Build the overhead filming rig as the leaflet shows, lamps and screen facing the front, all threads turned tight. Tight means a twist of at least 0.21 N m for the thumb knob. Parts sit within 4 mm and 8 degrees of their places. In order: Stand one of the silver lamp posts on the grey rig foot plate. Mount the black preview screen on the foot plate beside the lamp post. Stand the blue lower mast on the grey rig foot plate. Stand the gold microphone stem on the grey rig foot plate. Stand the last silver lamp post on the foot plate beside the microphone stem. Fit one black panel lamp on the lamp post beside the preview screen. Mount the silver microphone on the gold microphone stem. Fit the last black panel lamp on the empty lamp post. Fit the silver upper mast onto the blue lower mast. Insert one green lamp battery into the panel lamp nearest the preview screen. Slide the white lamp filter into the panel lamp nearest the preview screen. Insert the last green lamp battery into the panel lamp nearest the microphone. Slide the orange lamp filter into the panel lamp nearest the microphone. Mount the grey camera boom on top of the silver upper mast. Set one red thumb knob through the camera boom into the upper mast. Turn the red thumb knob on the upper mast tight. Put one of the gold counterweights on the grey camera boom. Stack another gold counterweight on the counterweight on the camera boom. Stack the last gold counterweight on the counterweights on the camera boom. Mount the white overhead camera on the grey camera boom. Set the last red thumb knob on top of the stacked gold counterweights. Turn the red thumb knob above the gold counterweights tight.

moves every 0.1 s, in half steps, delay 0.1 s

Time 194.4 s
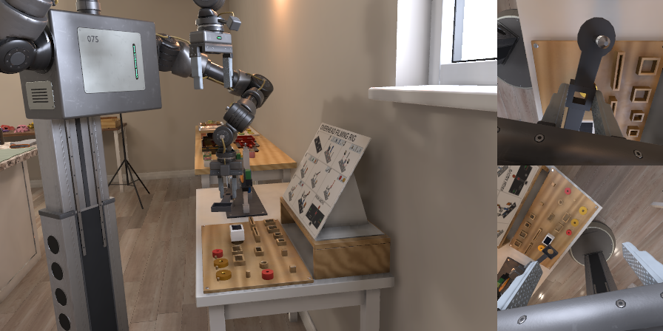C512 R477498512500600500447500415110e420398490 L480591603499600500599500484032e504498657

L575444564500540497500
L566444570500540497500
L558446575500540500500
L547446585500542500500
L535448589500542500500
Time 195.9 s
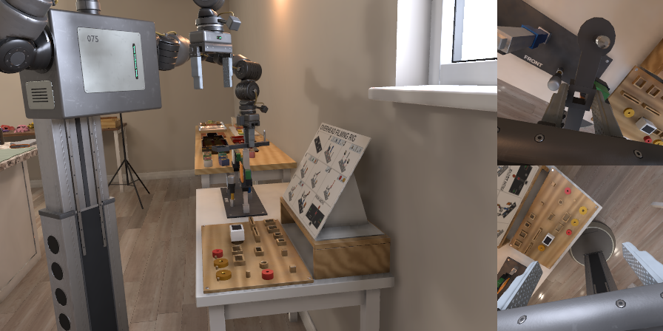C512 R477498512500600500447500415110e420398490 L494558669500600500538500407032e452457703

L482484611500534500500
L489496604500530500500
L492510582501520499500e473496504
L496514554501510499500
L498512524500504500500
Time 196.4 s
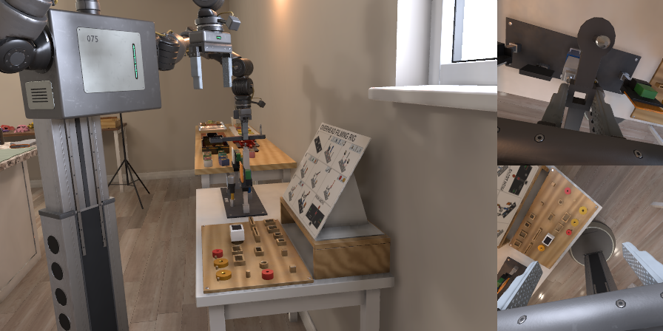C512 R477498512500600500447500415110e420398490 L491557693500600500515499401032e441453705

hold
hold
hold
hold
hold
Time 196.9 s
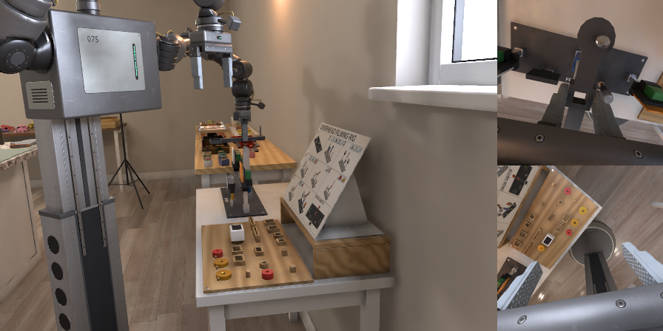C512 R477498512500600500447500415110e420398490 L490558695500600499514499401032e441453705

hold
L501502499501502501500
L503506497
L503510497
L501510499
L500510500
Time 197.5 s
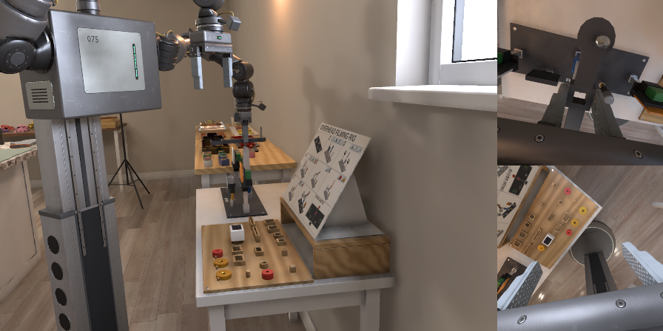C512 R477498512500600500447500415110e420398490 L491560695500600500513500401032e443453704

L499510499
L499512499
L499512499
L500510500
L500510500
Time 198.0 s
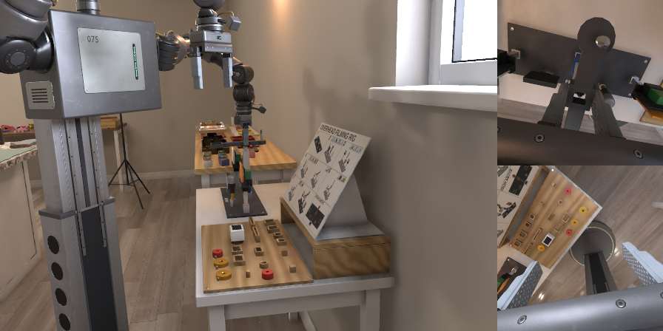C512 R477498512500600500447500415110e420398490 L491563695500600500513500401032e444455704

L500510500
L499512499
L499510499
L499510499
L500510500
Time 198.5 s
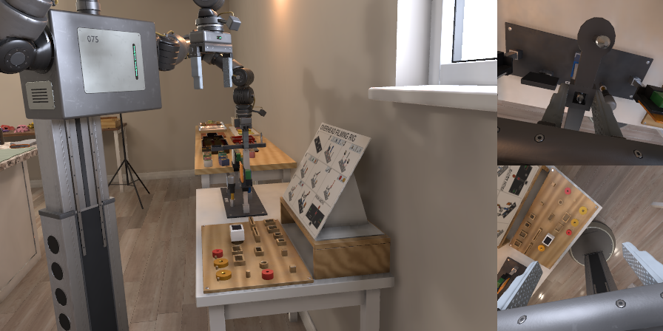C512 R477498512500600500447500415110e420398490 L491566695500600500513500401032e446456704

L499512499
hold
L499502499
hold
hold
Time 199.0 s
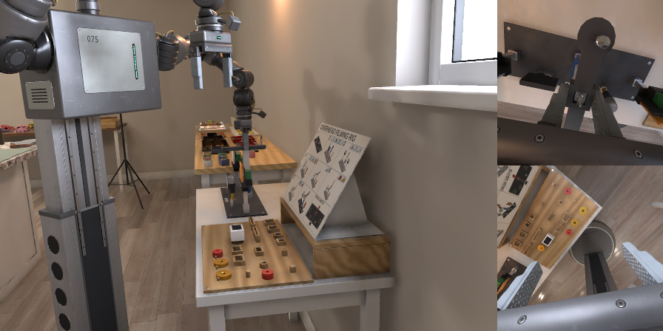C512 R477498512500600500447500415110e420398490 L491567695500600500513500401032e447456704

L500502500500500500519
hold
hold
hold
hold
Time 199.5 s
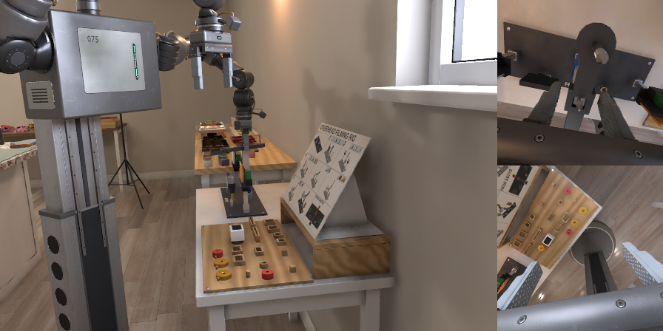C512 R477498512500600500447500415110e420398490 L491568695500600500513500401051e447456704

hold
L500496500
L500476500
L500450497e477484502
L505434470500496500500e482482501
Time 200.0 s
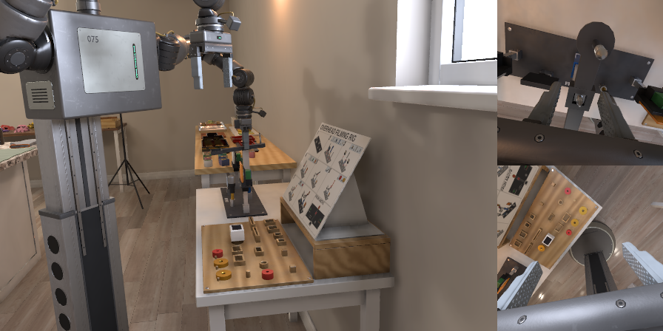C512 R477498512500600500447500415110e420398490 L491563695500600500513500401051e445455704

L511436437500492500500e499490499
L519458404500486500500e530504494
L524482386500480500500e555518489
L527502378499474501500e575530483
L524512378499472501500e583538479
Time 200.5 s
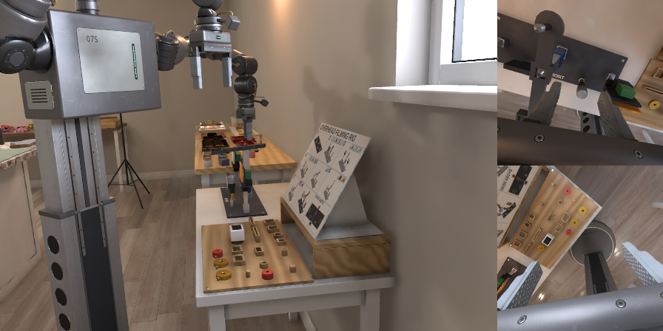C512 R477498512500600500447500415110e420398490 L496554673500600500526500404051e452456703

L519520377500470500500
L513524377500470500500
L506530378500470500500
L500536378500468500500
L493542382500466500500
